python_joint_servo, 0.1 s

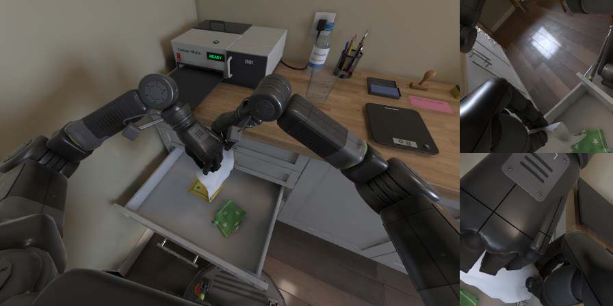R joints 74 8 -63 96 64 -78 8, 438 121 933, 0 0 -100, 34 94 0, 0, tips 17 44 123, 20 60 124, 4 55 125, -13 54 122, -28 56 109. L joints 66 53 -52 117 109 -86 -49, 346 153 932, 0 0 -100, 34 94 0, 0, tips 13 -35 124, 21 -49 125, 5 -50 125, -13 -47 121, -27 -49 109. Torso joints 241. Base. Head 14 46. Camera 110 18 1324, 61 17 -78, 24 -97 -2
right.servo_j([1.290, 0.136, -1.095, 1.671, 1.125, -1.364, 0.138])
right.gripper.move(0.000)
right.move_thumb(0.017, 0.044, 0.123)
right.move_index(0.020, 0.060, 0.124)
right.move_middle(0.004, 0.055, 0.125)
right.move_ring(-0.013, 0.054, 0.122)
right.move_little(-0.028, 0.056, 0.109)
left.servo_j([1.154, 0.926, -0.908, 2.049, 1.909, -1.503, -0.853])
left.gripper.move(0.000)
left.move_thumb(0.013, -0.035, 0.124)
left.move_index(0.021, -0.049, 0.125)
left.move_middle(0.005, -0.050, 0.125)
left.move_ring(-0.013, -0.047, 0.121)
left.move_little(-0.027, -0.049, 0.109)
torso.move(0.241)
base.move(0.000, 0.000, 0.000)
head.move(0.244, 0.804)

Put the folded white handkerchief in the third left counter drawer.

right.servo_j([1.290, 0.134, -1.095, 1.667, 1.126, -1.364, 0.136])
right.move_thumb(0.017, 0.060, 0.115)
right.move_index(0.020, 0.052, 0.122)
right.move_middle(0.005, 0.050, 0.123)
left.servo_j([1.153, 0.926, -0.908, 2.046, 1.910, -1.504, -0.856])
left.move_thumb(0.018, -0.056, 0.116)
left.move_index(0.019, -0.036, 0.119)
left.move_middle(0.004, -0.045, 0.122)
left.move_ring(-0.013, -0.048, 0.121)
left.move_little(-0.027, -0.050, 0.109)
base.move(0.020, 0.009, 0.073)
